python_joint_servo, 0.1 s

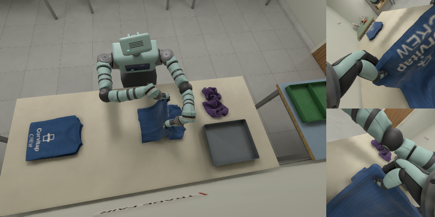R joints 114 26 -58 85 122 -83 19, 472 153 184, 2 0 -100, 0 100 0, 2, tips 16 34 102, 19 50 105, 5 49 105. L joints 99 39 -25 50 136 -130 -10, 661 153 185, 2 0 -100, 1 100 0, 5, tips 13 -32 103, 17 -49 105, 4 -50 105. Torso joints 115. Base. Camera 957 3 1202, -38 12 -92, 16 99 6
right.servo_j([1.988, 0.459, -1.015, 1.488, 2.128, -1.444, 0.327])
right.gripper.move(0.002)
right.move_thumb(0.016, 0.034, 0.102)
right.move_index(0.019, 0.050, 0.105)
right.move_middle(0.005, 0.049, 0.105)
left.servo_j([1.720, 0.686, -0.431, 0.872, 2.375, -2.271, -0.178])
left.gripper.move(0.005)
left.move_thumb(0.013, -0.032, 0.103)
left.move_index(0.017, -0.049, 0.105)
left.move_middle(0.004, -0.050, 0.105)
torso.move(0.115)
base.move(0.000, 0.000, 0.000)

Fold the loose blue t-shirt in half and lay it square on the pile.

right.servo_j([2.046, 0.440, -1.006, 1.439, 2.162, -1.475, 0.335])
right.gripper.move(0.000)
right.move_thumb(0.017, 0.062, 0.087)
right.move_index(0.016, 0.026, 0.093)
right.move_middle(0.004, 0.037, 0.099)
left.servo_j([1.770, 0.706, -0.441, 0.839, 2.426, -2.316, -0.154])
left.gripper.move(0.000)
left.move_thumb(0.018, -0.062, 0.087)
left.move_index(0.017, -0.028, 0.094)
left.move_middle(0.004, -0.039, 0.100)
